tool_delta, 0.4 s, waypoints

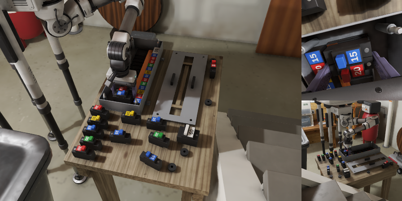R -141 814 777, 0 100 0, -97 0 24, 79. Base. Camera 856, -3 74 67, 100 4 0

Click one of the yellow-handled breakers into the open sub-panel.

R524509444500500500503 B500500500
